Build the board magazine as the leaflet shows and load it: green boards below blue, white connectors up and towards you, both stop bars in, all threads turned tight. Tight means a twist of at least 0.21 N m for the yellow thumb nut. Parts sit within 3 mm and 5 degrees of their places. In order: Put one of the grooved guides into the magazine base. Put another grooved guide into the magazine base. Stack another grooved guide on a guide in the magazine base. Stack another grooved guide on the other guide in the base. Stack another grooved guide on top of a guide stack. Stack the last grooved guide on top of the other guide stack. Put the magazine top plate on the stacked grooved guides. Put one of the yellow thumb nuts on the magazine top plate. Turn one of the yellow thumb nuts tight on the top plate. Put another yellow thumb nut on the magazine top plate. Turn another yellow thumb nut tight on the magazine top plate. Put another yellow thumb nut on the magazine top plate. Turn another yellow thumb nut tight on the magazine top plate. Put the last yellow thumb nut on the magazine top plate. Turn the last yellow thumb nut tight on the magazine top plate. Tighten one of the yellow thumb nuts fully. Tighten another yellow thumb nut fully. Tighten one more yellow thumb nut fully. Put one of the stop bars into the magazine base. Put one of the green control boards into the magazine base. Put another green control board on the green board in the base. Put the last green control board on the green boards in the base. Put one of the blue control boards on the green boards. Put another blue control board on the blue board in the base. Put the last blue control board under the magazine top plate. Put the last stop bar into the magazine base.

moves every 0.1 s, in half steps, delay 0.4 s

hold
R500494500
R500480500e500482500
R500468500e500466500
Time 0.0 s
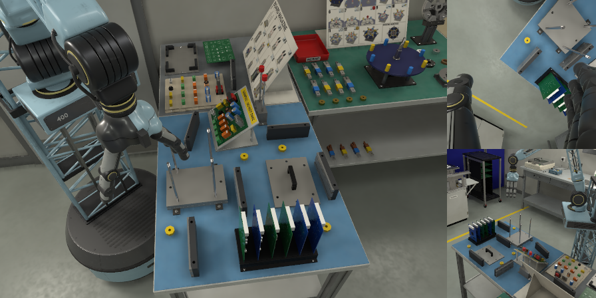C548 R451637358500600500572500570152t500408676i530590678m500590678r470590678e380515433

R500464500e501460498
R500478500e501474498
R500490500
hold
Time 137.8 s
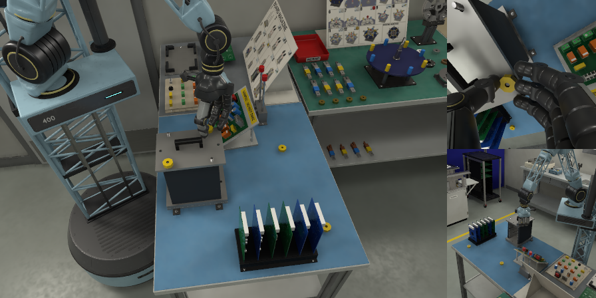C548 R484675431492599485548517586021t500455677i530498669m500499669r470498669e417517444

R510502497501540498500
R508502496501538498500
R507502497501526498500
hold
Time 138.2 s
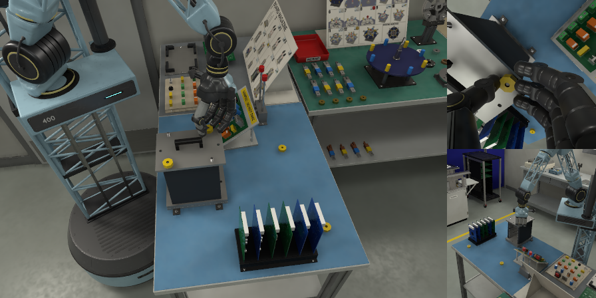C548 R486675430488599488569517571021t500455677i530498669m500499669r470498669e420518445

hold
hold
Rt500477499m500498500
hold
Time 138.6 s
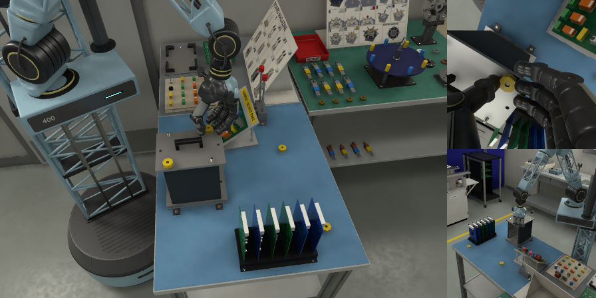C548 R487675429486598490583517553021t500455677i530498669m500499669r470498669e421519445

Rt500477498m500497500
Rt500481497
Rt500493499m500499500
Rt500500501
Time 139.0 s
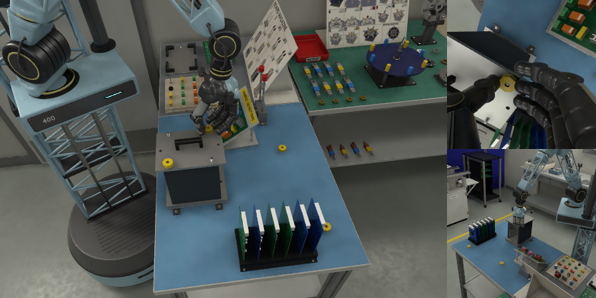C548 R487675429486599491584517552023t500453677i530498669m500499669r470498669e421519445

Rt500504501m500500499
Rt500504501
Rm500501498
hold
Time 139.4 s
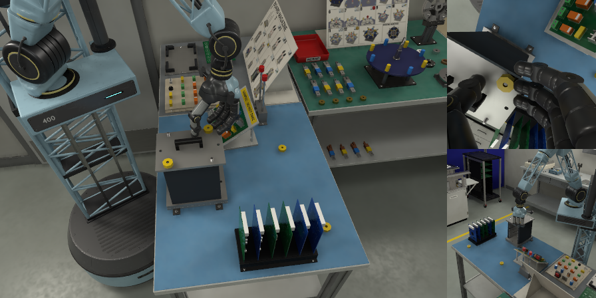C548 R487675429486599491584516552046t500428675i530498669m500497669r470498669e421519445

Rm500500499
Rm500499500
R500496500m500498502
R503474502m500497501
R511450505500504500500m500496501
R531430508500524500500m500497500
R559428507500550500500t500502500m500501500
R592464509500578503500
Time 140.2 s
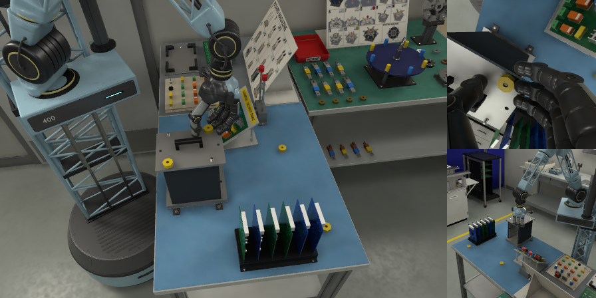C548 R487675429486599491584516552043t500432676i530498669m500499669r470498669e421519444

R612510511500596503500t500503500
R617554511500604503500
R608576510499606502500
R595588511500606500500
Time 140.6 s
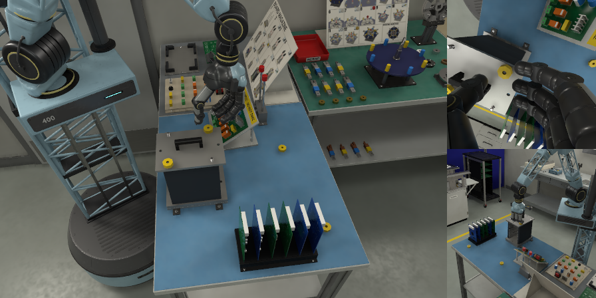C548 R493662431485599494592516537040t500432676i530498669m500495669r470498669e418517446

R588596511500606500500
R582604509500606497500e578580514
R577608508500604497500e572578516
R569608510500604497500
